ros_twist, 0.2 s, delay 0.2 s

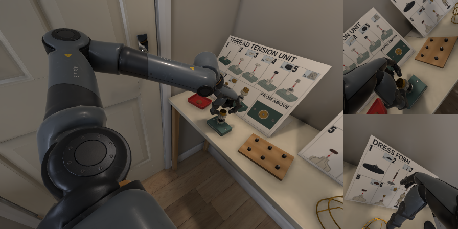R 592 -162 228, 0 0 -100, 88 -48 0, 96, tips 17 -13 122, 29 106 123, 6 107 125, -18 107 121. L 550 259 78, -3 0 -100, -91 41 2, 21, tips 17 -20 108, 26 -72 109, 6 -43 74, -13 -40 66. Camera 105 63 472, 49 55 -67, 75 -66 0

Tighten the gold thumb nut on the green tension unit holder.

right_twist: {linear: {x: 0.000, y: 0.000, z: 0.000}, angular: {x: 0.00, y: 0.00, z: 0.00}}
right_gripper: {position: 0.096}
right_thumb: {thumb_x: 0.000, thumb_y: 0.000, thumb_z: 0.000}
right_index: {index_x: 0.000, index_y: 0.000, index_z: 0.000}
right_middle: {middle_x: 0.000, middle_y: 0.000, middle_z: 0.000}
right_ring: {ring_x: 0.000, ring_y: 0.000, ring_z: 0.000}
left_twist: {linear: {x: -0.007, y: 0.007, z: 0.002}, angular: {x: 0.04, y: 0.02, z: 1.99}}
left_gripper: {position: 0.017}
left_thumb: {thumb_x: 0.005, thumb_y: -0.020, thumb_z: -0.005}
left_index: {index_x: 0.003, index_y: 0.012, index_z: -0.004}
left_middle: {middle_x: 0.000, middle_y: 0.000, middle_z: -0.006}
left_ring: {ring_x: 0.000, ring_y: 0.000, ring_z: 0.000}
